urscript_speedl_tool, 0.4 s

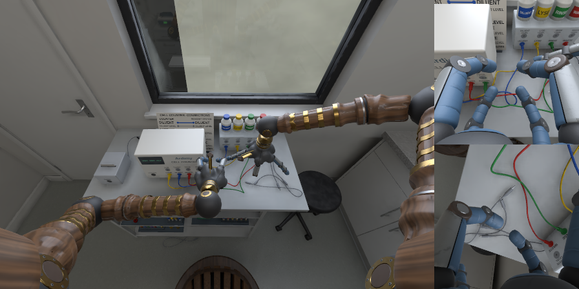R 194 744 470, 0 100 0, 30 0 95, 21, tips 0 -21 163, 144 0 160, 0 20 163, -146 0 158. L -24 685 437, 1 55 84, 70 -60 38, 56, tips 0 38 179, 38 0 179, 0 -38 179, -38 0 179. Base. Head 0 50. Camera 1745, 0 77 64, 100 0 0

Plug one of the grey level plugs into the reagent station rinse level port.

speedl(in_tool([0.053, -0.042, 0.086, 0.01, 0.01, -0.21]), a=5) # right
rq_move(227) # right
set_thumb([0.000, 0.000, 0.000]) # right
set_index([0.000, 0.000, 0.000]) # right
set_middle([0.000, 0.000, 0.000]) # right
set_ring([0.000, 0.000, 0.000]) # right
speedl(in_tool([0.068, -0.073, -0.063, 0.04, -0.04, 0.00]), a=5) # left
rq_move(182) # left
set_thumb([0.000, 0.000, 0.000]) # left
set_index([0.000, 0.000, 0.000]) # left
set_middle([0.000, 0.000, 0.000]) # left
set_ring([0.000, 0.000, 0.000]) # left
set_base([0.000, 0.000, -0.002])
set_head([0.00, 0.00])
